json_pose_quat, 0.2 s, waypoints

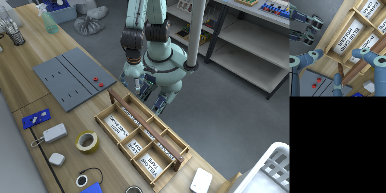R 271 163 195, 5 1 -100, 100 8 5, 66, tips 0 -41 146, 36 20 146, -36 20 146. Base. Camera 604 620 810, -41 -47 -78, -75 66 0
{"arm": {"position": [0.271, 0.163, 0.195], "rotation": [0.015, 0.677, 0.735, 0.021], "gripper": 0.066, "thumb": [0.000, -0.041, 0.146], "index": [0.036, 0.020, 0.146], "middle": [-0.036, 0.020, 0.146]}, "base": [0.000, 0.000, 0.000]}

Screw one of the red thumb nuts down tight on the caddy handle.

{"arm": {"position": [0.256, 0.109, 0.195], "rotation": [0.015, 0.670, 0.742, 0.012], "gripper": 0.067, "index": [0.036, 0.021, 0.146], "middle": [-0.036, 0.021, 0.146]}}
